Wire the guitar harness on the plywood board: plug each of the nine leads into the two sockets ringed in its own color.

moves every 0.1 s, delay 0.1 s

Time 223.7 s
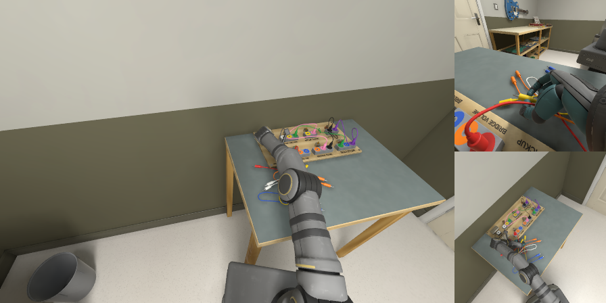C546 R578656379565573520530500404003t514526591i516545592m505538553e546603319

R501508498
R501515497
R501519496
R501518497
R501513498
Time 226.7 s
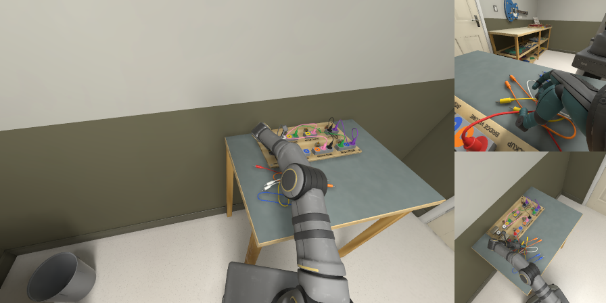C546 R574649376565573520530500405030t513510591i513569591m505537563e546596317

hold
hold
R501501499t500501500
R503505493t501505500i501495500
R506510488
R508520491t501505500i501495500
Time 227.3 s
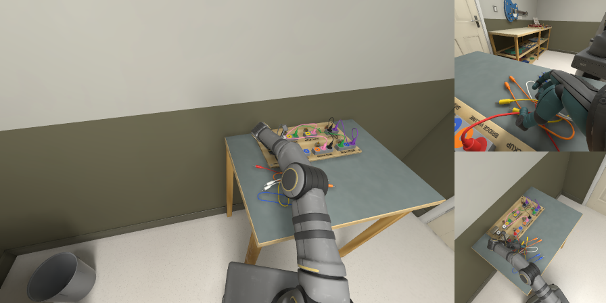C546 R573649376565573520530500404028t513512591i513568591m505537562e546595317

R507528499i500495500
R503525507i500495500
R500516511t500501500
Rt500501500
R500502504t500502500
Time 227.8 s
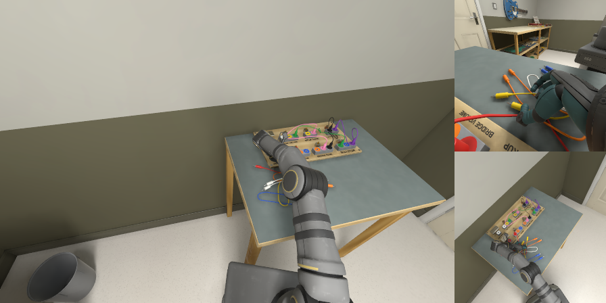C546 R575658375565573520529500404019t514517591i514560591m505537562e547599318

Rt500500499i501498500
Rt500504499i501494498m500500498
Rt500501500i500501500m499500500
R501499500t500502501i500500501m500500501
R503500501t500500501i500500501m500500501
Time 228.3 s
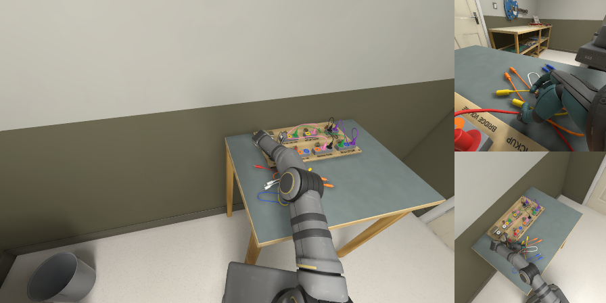C546 R575658377565573520530500404014t514520590i515556590m505537561e546601318

R506501503t500503499i501495499m500500499
R508505504500501500500t500501499i500499499m500500499
R508508505500502500500t500502500i499501500m501500500
R507511504i499502501m500500501
R505513502
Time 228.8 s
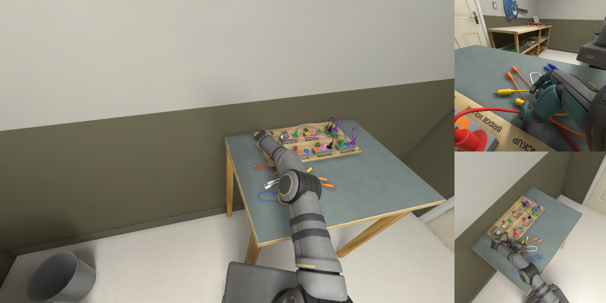C546 R577659378565573520529500404012t514522590i515555591m505536562e546605319

R503511501
R501508500
R501505500
hold
Rt499500500
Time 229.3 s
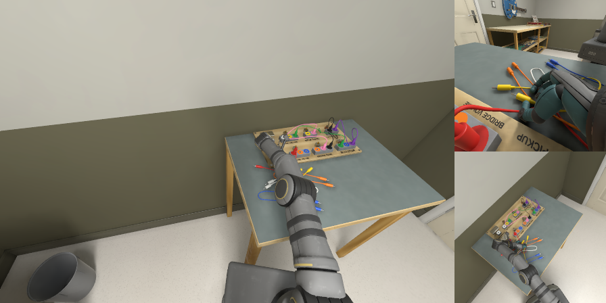C546 R578663379565573519528500404012t515522591i514557592m505536563e545610320

hold
hold
Rt499501500i500499500
Rt500505500i501495500
hold
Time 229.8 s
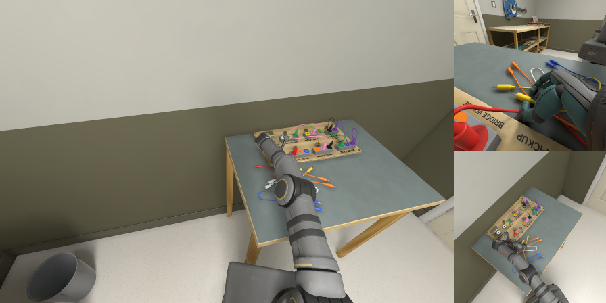C546 R578664379565573519528500404012t515522591i514557592m505536562e545610320

Ri501495500
Ri500495500
Ri500495500
Rt499502500i500495500
Rt499503499i501494499
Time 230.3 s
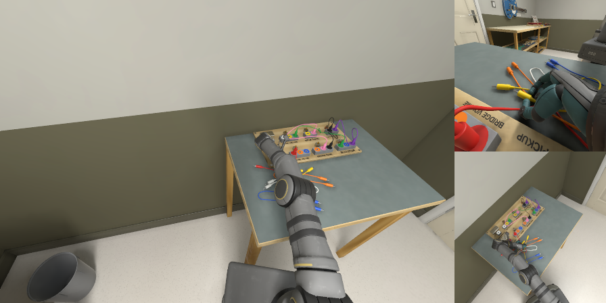C546 R578664379565573519528500404005t515526591i515550592m505536562e545610320

Rt499499499i501494499
Rt499500499i500498499
Rt500505498i501495497m500500499
Rt501511496i502492495m500500497
Rt501513494i502489493
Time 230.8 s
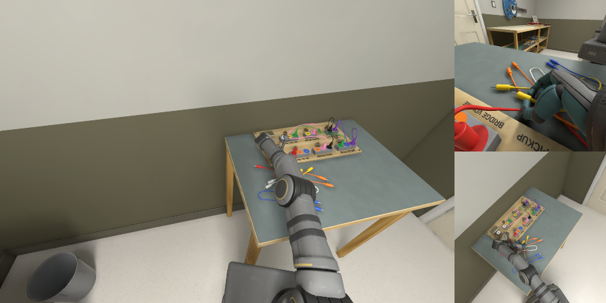C546 R578664379565573519528500404004t515525591i515547592m505536562e545610320

hold
Rm501500497
R501500501
R501497501
R500493501t501512495m500500497
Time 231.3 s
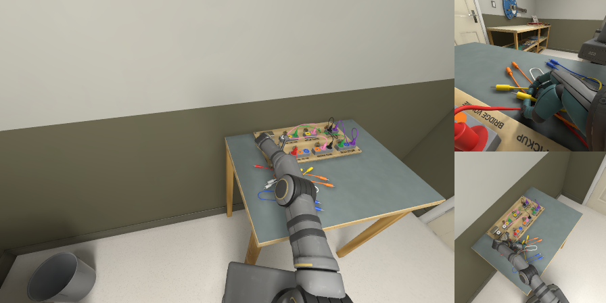C546 R578664379565573519528500404002t515527590i517546592m505537559e545610320

R500488501
R500483501t501510496i500490495m500500497
R501479500t501507497i500493496
R501481500t501506498i499494497m500500498
Rm500500498
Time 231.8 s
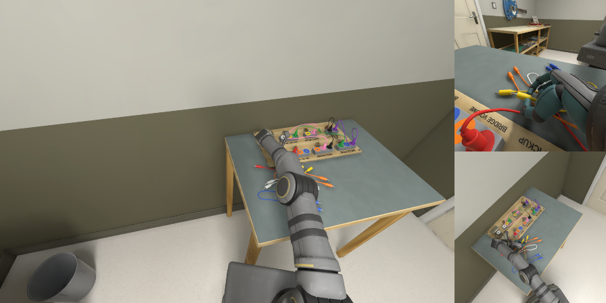C546 R578659379565573519528500404002t514528591i517546592m505537556e545607319

hold
Rm500501498
hold
hold
R505488499t501507497
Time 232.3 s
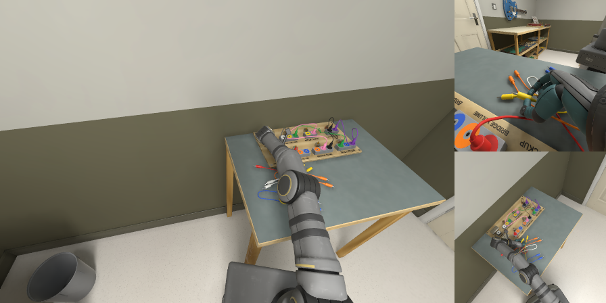C546 R578655379565573519528500404002t514527591i515546592m505538553e546605319

R510477499i501493496
R513469499
R513467499
R512467499
R511466498t501508497
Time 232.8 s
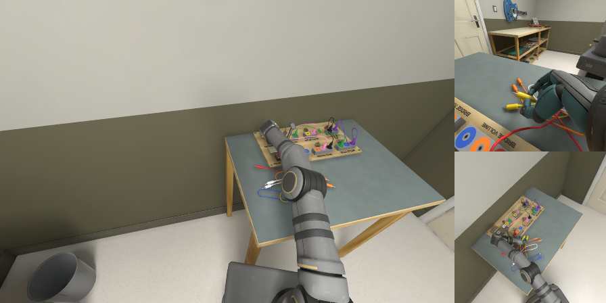C546 R582647379565573519528500404002t514527591i515546592m505538552e548599318

R510465498i502492496
R509465498
R508465499t501508496i502492495
R507467498
R504477499
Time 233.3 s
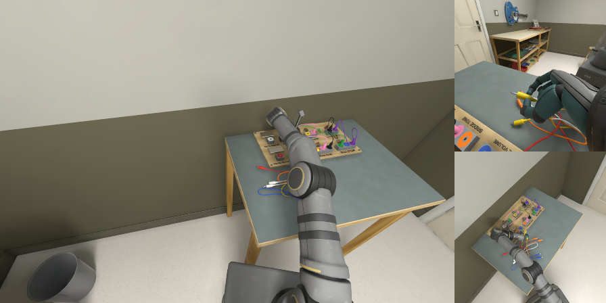C546 R586633378565573519528500404002t514527591i517546593m505538552e549593316

Rt501506497i499494496
R501497500
Rt502508497i500493496
Rt502509496i501492495
R501498499t502511495i502490494
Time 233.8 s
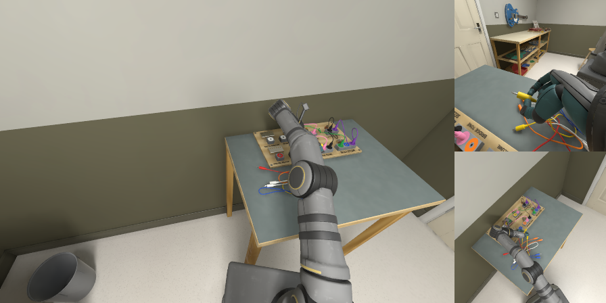C546 R587626378565573519528500404002t514527591i515546592m505538552e549591315

R501490500499497500500
R501479500498492501500t502512494i502489493
R501462502494483502500
R501450504491474502500
R500447510487467502500
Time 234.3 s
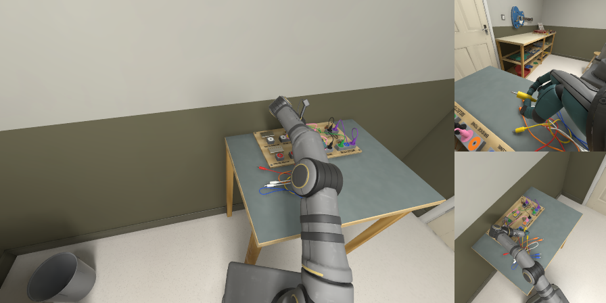C546 R587619378563574523536497407002t514527591i517546592m505538552e550586313

R499452515485464500500t502509496i500492495
R498464522483464499500t501506498i499494497
R498475526482464497500
R498487530481464495500t502508497i501493496
R497496530480464493500t502509496i502492495
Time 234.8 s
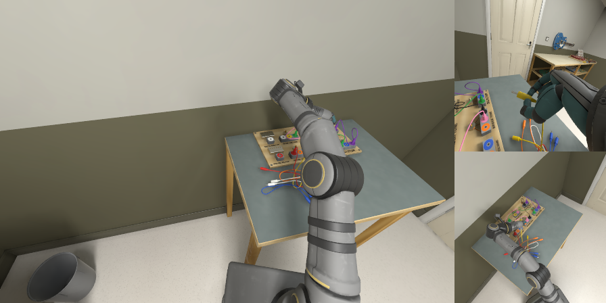C546 R586601386547582533578480440002t514527591i515546592m505538552e550574306

R497505530479465492500t502510495i502491494
R496510530479466491500t502511495i502490494
R497513529479466489500t502512494i501489493
R497515527479467488500
R497517526479467487500
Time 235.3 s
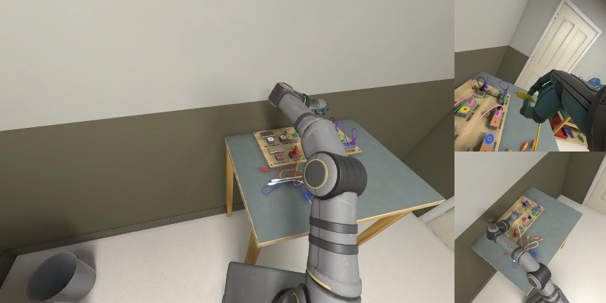C546 R584603399540587529591459497002t514528591i515546592m505538552e550573305

R496519525479468486500
R496520524479469484500
R497521523479469483500
R497521523479470482500
R496523522479470482500
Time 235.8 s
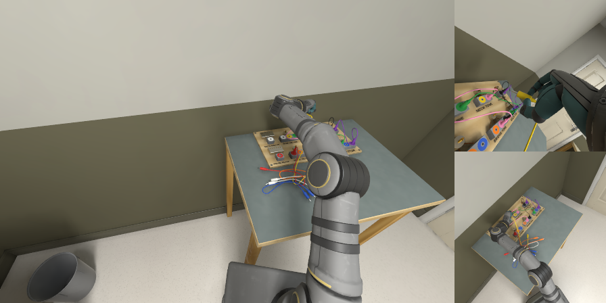C546 R583611410548585521568449553002t515528591i515546592m505538552e553575306

R496524522480470481500
R496525521481470480500t501511495i502490494
R497526521481470479500t501512494i503489493
R497527520482471478500i502489493
R497529520482471477500t501511495i502490494
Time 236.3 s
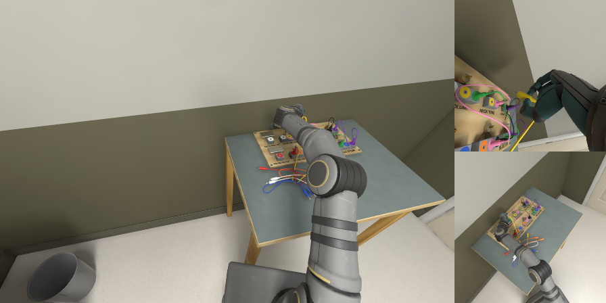C546 R582620419561577520525457587002t515528591i516546592m505538552e555579309

R496531519483471477500t501512494i503489493
R497532518484472478500t500508496i501492495
R498533516487475481500t501509496i502491495
R499533512491482486500t500507497i501493496
R499531508495489492500
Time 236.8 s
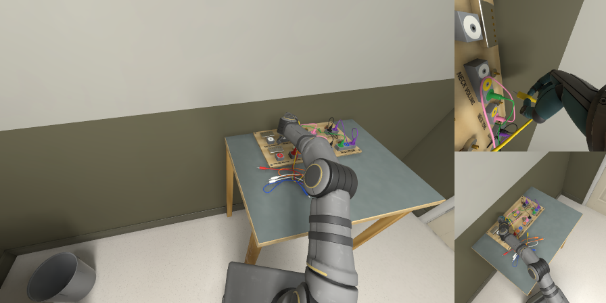C546 R581633428573560531474483595002t514528591i515546592m505538552e557588313

R499525505497495496500
R500518502499498499500
hold
R500503500
hold
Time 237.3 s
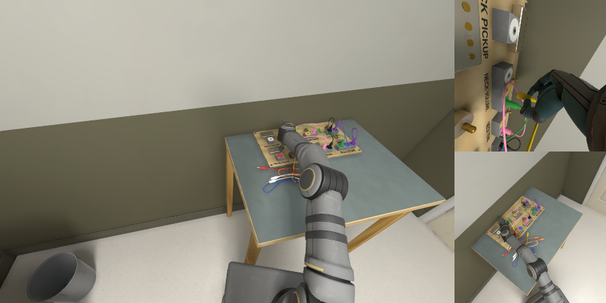C546 R580645431575555537460493591002t514528591i515546592m505538552e557595315

hold
hold
hold
hold
R500501499501500499500
R500503499502500499500
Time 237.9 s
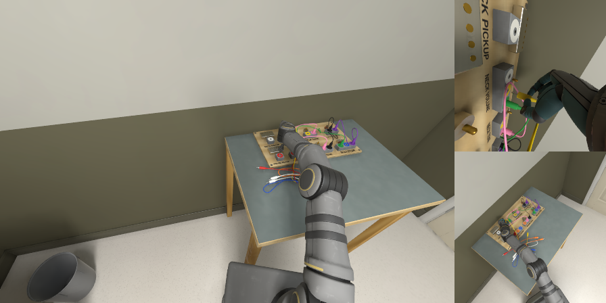C546 R580645431575555537460493591002t514528591i515546592m505538552e556595315

R500504499
R501504499
R501503500500501500500
R501503500
R500503500
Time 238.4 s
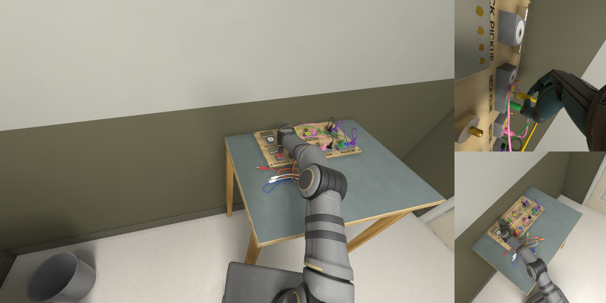C546 R580647431575554538460491591002t514528591i515546592m505538552e556595315

hold
R501502499
Rt501508496i502491495
Rt501509496i502490494
R501502500t502510495
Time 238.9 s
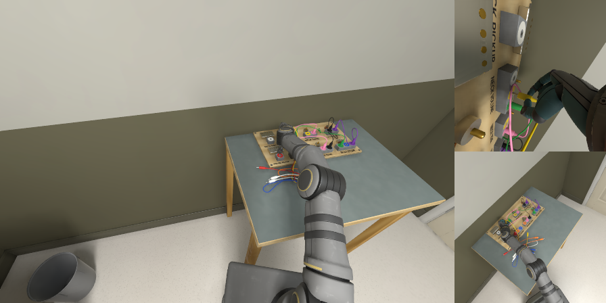C546 R580647431575554538460491591002t513528590i515546592m505538552e556596316

Rt502511495i502488493
Rt502510495i500489493
hold
R501500500499500501500t502511495
R502500501496499504500
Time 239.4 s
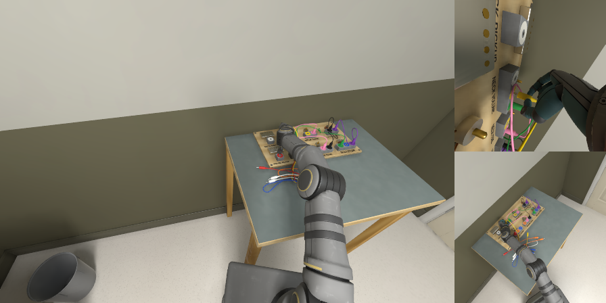C546 R580648431575554538460491591002t513528590i516546592m505538552e556596316

R503502501494498506500t502512494i501488492
R502504501t502513493i501487491
R501507500
R501510499t503515492i502485489
R501512499t504517490i503483487
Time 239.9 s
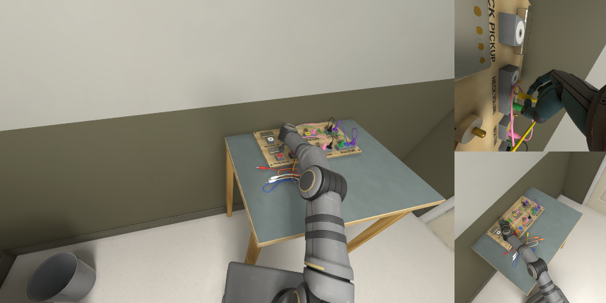C546 R580649431572560536459494591002t513528590i517546592m505538552e557598316

R501512499t504519489i503481485
R501513499t505521487i504480483
R501515499t506522486i505478482
R501516499i505478482
hold
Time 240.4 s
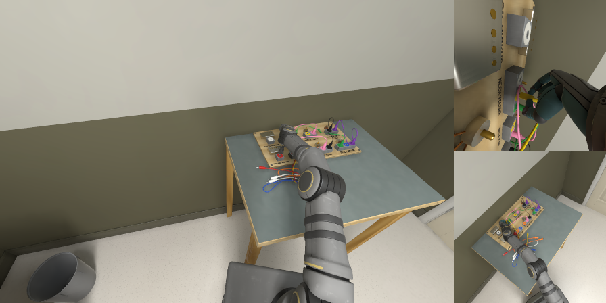C546 R581651431572559536459493591001t511529589i515547592m505538552e557599317

R502510500
R502506500
R502502500
hold
hold
